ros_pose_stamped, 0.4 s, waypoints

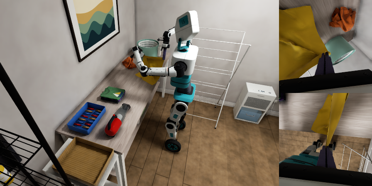R 276 -167 252, 0 21 -98, -5 -98 -21, 2. L 535 -165 243, 1 -78 -63, 89 -27 36, 2. Base. Camera -74 1512 1111, 28 -73 -62, -93 -36 0
right_pose: {position: {x: 0.2761, y: -0.1671, z: 0.2521}, orientation: {x: -0.994, y: 0.023, z: 0.004, w: 0.105}}
right_gripper: {position: 0.0019}
left_pose: {position: {x: 0.5353, y: -0.1654, z: 0.2426}, orientation: {x: 0.767, y: 0.475, z: -0.221, w: 0.371}}
left_gripper: {position: 0.0020}
base: {forward: 0.0000, left: 0.0000, turn_left: 0.000}

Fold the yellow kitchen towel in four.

right_pose: {position: {x: 0.2749, y: -0.1776, z: 0.2510}, orientation: {x: -0.994, y: 0.023, z: 0.004, w: 0.104}}
right_gripper: {position: 0.0000}
left_pose: {position: {x: 0.4951, y: -0.2005, z: 0.1924}, orientation: {x: 0.766, y: 0.480, z: -0.219, w: 0.368}}
left_gripper: {position: 0.0000}
base: {forward: 0.0001, left: 0.0000, turn_left: 0.000}
